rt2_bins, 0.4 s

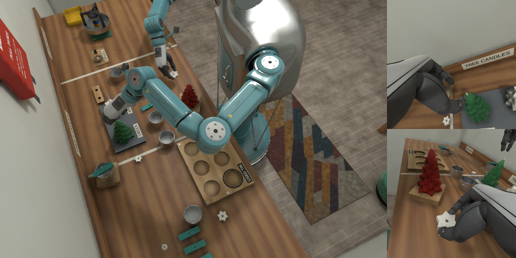R 372 -50 64, -40 21 -89, 47 88 0, 17, tips 15 23 124, 15 67 125, 7 43 65. L 622 204 186, 13 -22 -97, -86 -51 0, 25, tips 15 -19 124, 15 -75 125, 6 -43 74. Base. Camera 473 770 1017, -11 -47 -87, -97 24 0

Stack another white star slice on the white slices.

0 169 139 147 128 128 72 249 128 128 128 128 128 128 128 129 127 94 182 119 130 127 83 189 128 128 128 128 128 128 128 128 128 128 128 128
